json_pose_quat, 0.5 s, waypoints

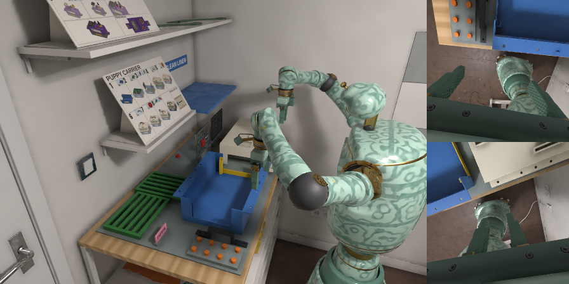R 437 -172 1196, 0 1 -100, 0 -100 -1, 30. L 378 298 1163, 0 0 -100, 0 -100 0, 110. Base. Camera 117 1122 1728, 43 -79 -45, -88 -47 -1
{"right": {"position": [0.437, -0.172, 1.196], "rotation": [0.003, -1.000, -0.001, -0.001], "gripper": 0.030}, "left": {"position": [0.378, 0.298, 1.163], "rotation": [0.000, 1.000, 0.001, 0.000], "gripper": 0.110}, "base": [0.000, 0.000, 0.000]}

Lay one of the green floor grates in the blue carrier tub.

{"right": {"position": [0.439, -0.171, 1.195], "rotation": [0.003, -1.000, -0.001, 0.000]}, "left": {"position": [0.379, 0.299, 1.163]}, "base": [0.028, 0.135, -0.182]}
